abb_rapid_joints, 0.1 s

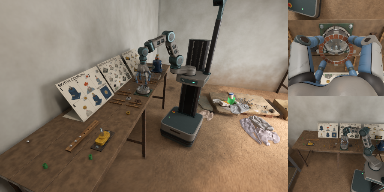R joints 44 -23 23 95 1 62 8, 557 -266 124, 0 -1 -100, 87 -50 1, 100, tips 0 -59 157, 59 0 157, 0 60 158, -60 0 158. Torso joints 566. Base. Camera 1525 419 617, -72 -50 -49, -57 82 -1
MoveAbsJ [44.3,-22.9,22.9,94.5,0.6,62.3,7.8], vmax, fine, tool0;
g_MoveTo 99.8;
Set_thumb [0.0,-58.6,157.2];
Set_index [59.1,0.0,157.4];
Set_middle [0.0,60.2,157.6];
Set_ring [-59.7,0.0,157.5];
Set_torso [566.5];
Set_base [0.0,0.0,0.0];

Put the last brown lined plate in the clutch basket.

MoveAbsJ [44.3,-22.7,25.1,96.2,-0.4,58.9,8.2], vmax, fine, tool0;
g_MoveTo 84.8;
Set_thumb [0.0,-44.7,155.3];
Set_index [37.2,0.0,154.3];
Set_middle [0.0,38.4,154.6];
Set_ring [-37.8,0.0,154.5];
